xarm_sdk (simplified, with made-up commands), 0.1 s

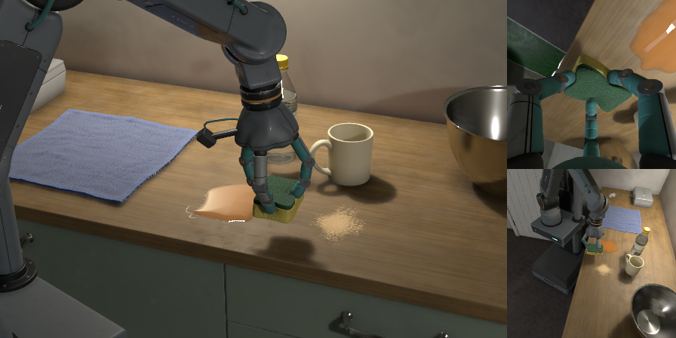R 238 457 83, 11 6 -99, -40 92 1, 48, tips 0 -33 147, 28 16 147, -28 16 147. Camera 940 -411 723, -57 67 -47, 76 65 -1
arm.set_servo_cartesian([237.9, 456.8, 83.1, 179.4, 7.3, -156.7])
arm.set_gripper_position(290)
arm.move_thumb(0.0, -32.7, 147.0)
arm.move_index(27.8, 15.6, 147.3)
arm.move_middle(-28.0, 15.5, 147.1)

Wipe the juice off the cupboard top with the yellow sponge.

arm.set_servo_cartesian([201.4, 432.0, 52.1, 179.6, 6.8, -165.7])
arm.set_gripper_position(198)
arm.move_thumb(0.0, -30.2, 146.1)
arm.move_index(23.2, 13.5, 145.9)
arm.move_middle(-23.3, 13.5, 145.9)
